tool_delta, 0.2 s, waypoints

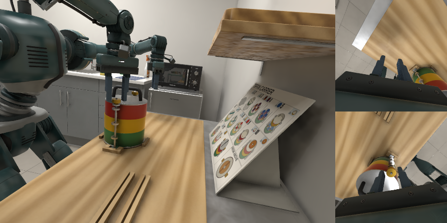R -142 119 553, 0 100 0, -81 0 -59, 36. L -51 125 927, 0 100 0, 28 0 -96, 34. Base. Camera 1127, 3 26 97, 99 -11 0

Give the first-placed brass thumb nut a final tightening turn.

R560589445500500499500 L500500500500499500500 B500500500
